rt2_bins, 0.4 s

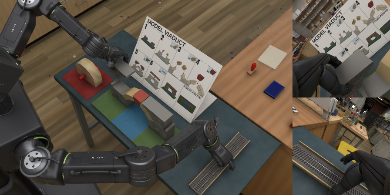R 666 -439 51, 17 4 -99, 22 -98 0, 80, tips 12 -7 104, 20 86 105, 5 86 105, -9 34 55, -18 32 50. L 517 99 183, -1 1 -100, -98 -20 1, 45, tips 12 -10 104, 20 -67 105, 6 -67 106, -8 -36 47, -19 -35 43. Base. Camera 160 -697 1177, 30 49 -82, 84 -54 -1

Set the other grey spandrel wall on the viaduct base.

0 128 128 128 128 128 128 2 128 128 128 128 128 128 128 128 128 128 128 128 128 128 128 117 92 121 128 128 128 160 128 128 128 128 128 128 128 128 128 128 128 128 128 128 128 128 128 128
